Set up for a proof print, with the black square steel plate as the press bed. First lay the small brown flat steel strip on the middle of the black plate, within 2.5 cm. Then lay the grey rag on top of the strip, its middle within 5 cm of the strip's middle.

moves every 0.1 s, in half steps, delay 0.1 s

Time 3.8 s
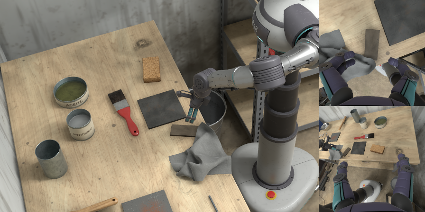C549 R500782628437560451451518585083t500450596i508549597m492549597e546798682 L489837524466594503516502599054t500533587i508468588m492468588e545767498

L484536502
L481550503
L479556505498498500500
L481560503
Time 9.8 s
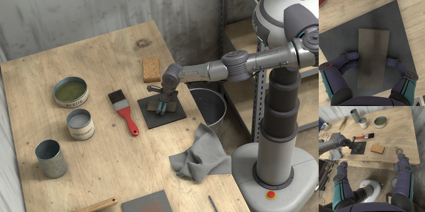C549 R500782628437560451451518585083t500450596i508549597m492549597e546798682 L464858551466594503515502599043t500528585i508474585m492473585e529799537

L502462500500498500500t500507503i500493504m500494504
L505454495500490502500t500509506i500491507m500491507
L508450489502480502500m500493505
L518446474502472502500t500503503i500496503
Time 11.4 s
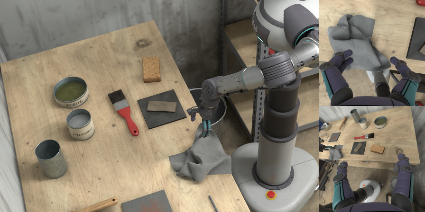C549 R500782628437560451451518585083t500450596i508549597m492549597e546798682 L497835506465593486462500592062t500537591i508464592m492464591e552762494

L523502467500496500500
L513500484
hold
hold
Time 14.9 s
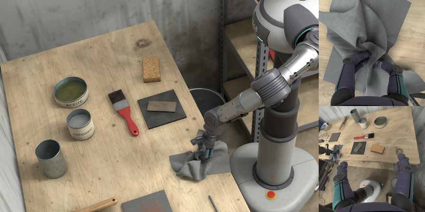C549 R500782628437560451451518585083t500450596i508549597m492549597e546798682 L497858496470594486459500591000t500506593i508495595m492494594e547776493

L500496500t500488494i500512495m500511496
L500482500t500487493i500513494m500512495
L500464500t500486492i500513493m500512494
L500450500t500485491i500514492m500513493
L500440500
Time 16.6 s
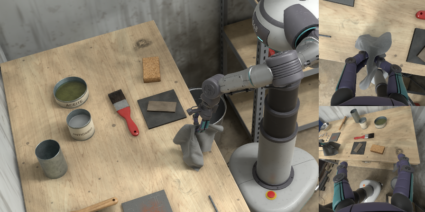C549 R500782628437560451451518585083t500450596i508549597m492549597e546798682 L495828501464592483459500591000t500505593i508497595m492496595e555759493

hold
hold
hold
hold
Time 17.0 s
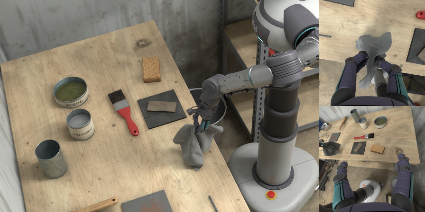C549 R500782628437560451451518585083t500450596i508549597m492549597e546798682 L495828501464592483459500591000t500505593i508497595m492496595e555759493

hold
hold
hold
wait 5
L497498504
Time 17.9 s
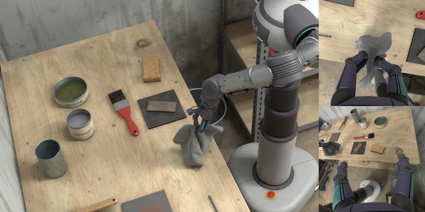C549 R500782628437560451451518585083t500450596i508549597m492549597e546798682 L495828501464592483459500591000t500505593i508497595m492496595e555759493

L489490517500506500500
L481482534500512500500
L473478549500514500500
L467480558500514500500
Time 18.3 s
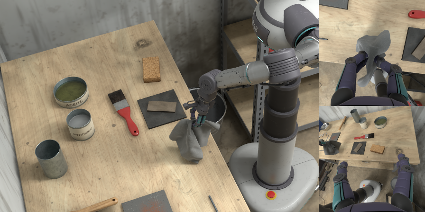C549 R500782628437560451451518585083t500450596i508549597m492549597e546798682 L492825506463592486464500593000t500505593i508497595m492496595e553758495

L459484569502516500500
L454486576502518500500
L451490584500518500500
L449496587500520500500
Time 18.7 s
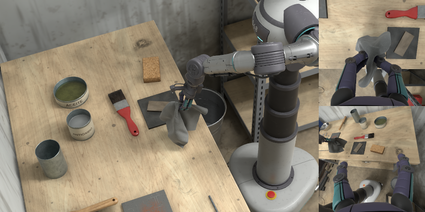C549 R500782628437560451451518585083t500450596i508549597m492549597e546798682 L482822522462592491476500597000t500505593i508497595m492496595e545758503

L448506589500522498500
L449516587500522498500
L453532582500524500500
L459548573500526500500
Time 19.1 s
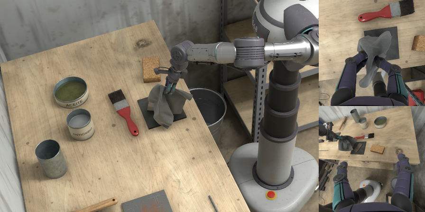C549 R500782628437560451451518585083t500450596i508549597m492549597e546798682 L471824541462592497493500600000t500505593i508497595m492496595e534764516

L468562552500526500500
L479570533500524500500
L487568518500516500500
L495562509
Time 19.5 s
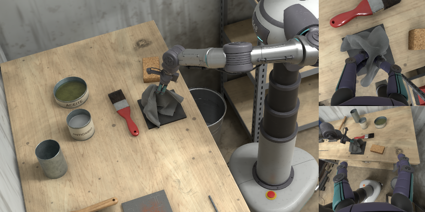C549 R500782628437560451451518585083t500450596i508549597m492549597e546798682 L464838552463593504512500599000t500505593i508497595m492496595e528779527

L497554504500502500500
L500544500
L500534498
L500524500
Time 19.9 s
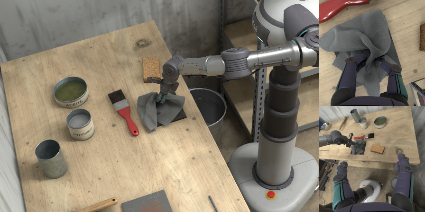C549 R500782628437560451451518585083t500450596i508549597m492549597e546798682 L464850553463593505513500599000t500505593i508497595m492496595e527789531

L502512500
hold
L500500498
hold
hold
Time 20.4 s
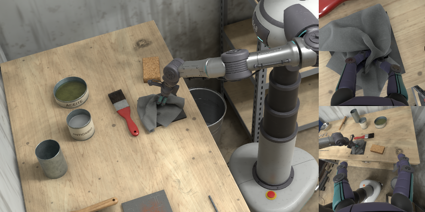C549 R500782628437560451451518585083t500450596i508549597m492549597e546798682 L464852553463593505513500599000t500505593i508497595m492496595e528791532

Lt500484489i500515491m500514492
Lt500496497i500502497m500502498
Lt500513502i500486501m500486501
Lt500521503i500479502m500479502
Lt500522503i500478502m500478502
Lt500512501i500487500m500488500
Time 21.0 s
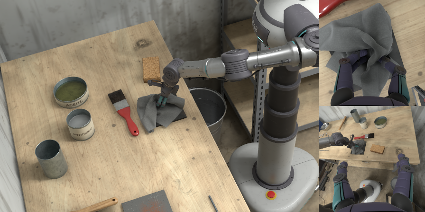C549 R500782628437560451451518585083t500450596i508549597m492549597e546798682 L464852553463593505513500599025t500519596i508483597m492482597e528791532

Lt500504500i500495500
Li500499500
L500492500
L500480500
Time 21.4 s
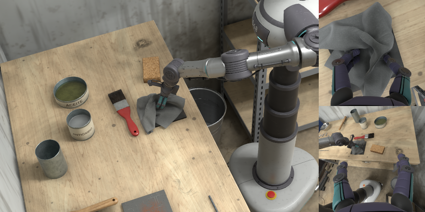C549 R500782628437560451451518585083t500450596i508549597m492549597e546798682 L464852553463593505513500599041t500526596i508475597m492474596e528791532

L500468500m500501500
L502456498500496502500
L505444497502494502500
L509434493502494502500
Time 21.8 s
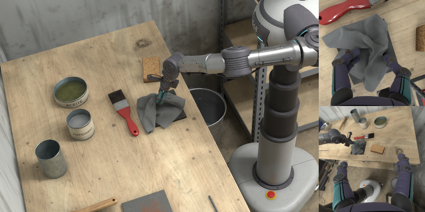C549 R500782628437560451451518585083t500450596i508549597m492549597e546798682 L464844553462592504511500599040t500526596i508475597m492475596e527786530

L520428485499492504500
L535430471499490506500e525416457
L546440460501490506500
L551456455501492504500
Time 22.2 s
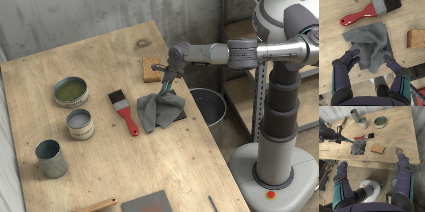C549 R500782628437560451451518585083t500450596i508549597m492549597e546798682 L470829548458591502505500600040t500526596i508475597m492475596e531771522

L551472457500494502500
L546484460500494502500
L539488467
L532492474500498500500
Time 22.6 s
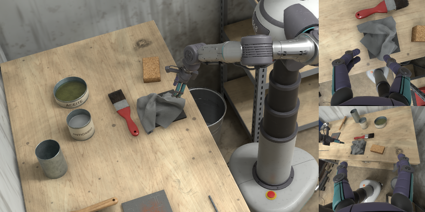C549 R500782628437560451451518585083t500450596i508549597m492549597e546798682 L480823539456590500500500600040t500526596i508475597m492475596e539759512

L521496483
hold
hold
hold
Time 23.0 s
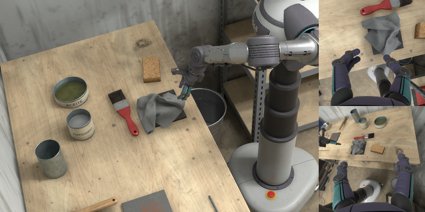C549 R500782628437560451451518585083t500450596i508549597m492549597e546798682 L484822536456590500499500600040t500526596i508475597m492475596e542756508

hold
hold
hold
hold
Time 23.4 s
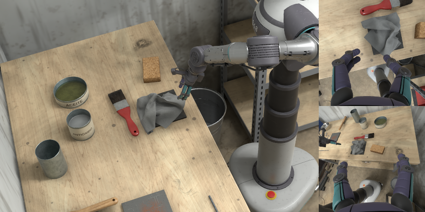C549 R500782628437560451451518585083t500450596i508549597m492549597e546798682 L484822536456590500499500600040t500526596i508475597m492475596e542756508

hold
hold
hold
hold
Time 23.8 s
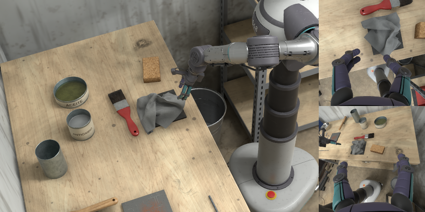C549 R500782628437560451451518585083t500450596i508549597m492549597e546798682 L484822536456590500499500600040t500526596i508475597m492475596e542756508

done
